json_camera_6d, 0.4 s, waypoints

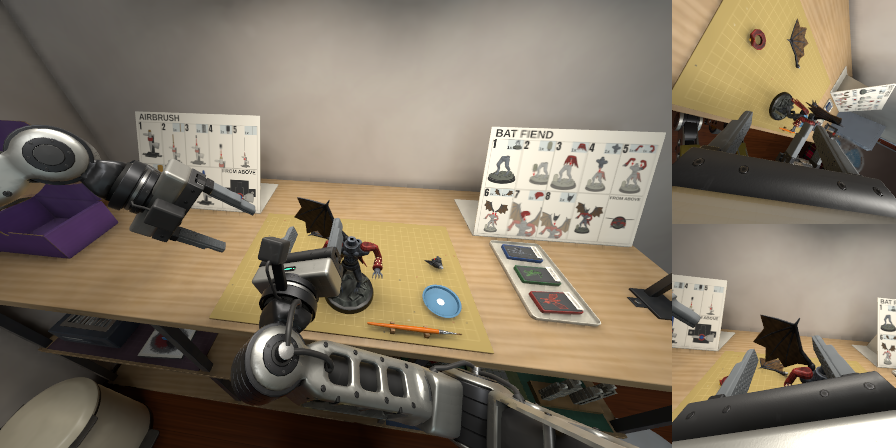R -38 12 387, 14 -61 78, 94 -17 -30, 76. L -180 6 390, 66 40 64, 67 -69 -27, 85. Base. Head 0 40. Camera 454, 0 -76 -64
{"right": {"position": [-0.038, 0.012, 0.387], "rotation": [-0.318, -0.772, -0.551, 0.938, -0.172, -0.301], "gripper": 0.076}, "left": {"position": [-0.180, 0.006, 0.390], "rotation": [-0.332, -0.605, 0.724, 0.670, -0.691, -0.270], "gripper": 0.085}, "base": [0.000, 0.000, 0.000], "head": [0.001, 0.701]}

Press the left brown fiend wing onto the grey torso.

{"right": {"position": [-0.019, -0.028, 0.385], "rotation": [-0.220, -0.866, -0.449, 0.950, -0.295, 0.103], "gripper": 0.085}, "left": {"position": [-0.180, 0.006, 0.390], "rotation": [-0.332, -0.605, 0.724, 0.671, -0.691, -0.270], "gripper": 0.085}, "base": [0.000, 0.000, 0.000], "head": [0.001, 0.701]}
